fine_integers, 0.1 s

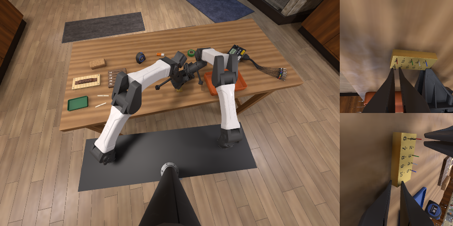R 515 -149 17, -3 78 -63, 3 63 78, 15. L 443 -112 44, 13 -47 -87, 96 27 0, 8. Camera 10 -7 681, 38 -4 -93, -12 -99 0
51498,-14863,1652,-176,-28003,-13394,1509,44343,-11249,4416,16298,21588,-4283,800

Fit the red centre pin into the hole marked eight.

51495,-14889,1663,-170,-28016,-13381,1396,44354,-10444,4093,16350,21540,-4226,800
